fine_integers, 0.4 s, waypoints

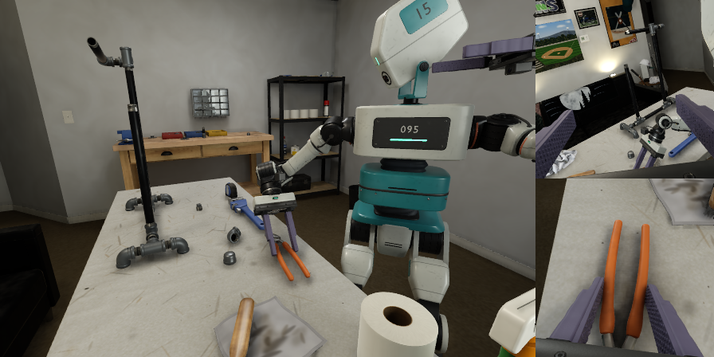R 426 -302 28, 51 42 -75, 63 -77 0, 53. L 268 64 521, 28 -96 -7, -96 -28 -9, 128. Camera 1054 -62 424, -88 -40 -26, -41 91 -2
42593,-30190,2829,-25695,-9188,-9804,5334,26759,6379,52111,14412,-11842,14404,12800

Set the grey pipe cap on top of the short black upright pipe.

44710,-31039,8154,-26379,-7901,-10185,4374,26738,6404,52112,14410,-11841,14407,12800
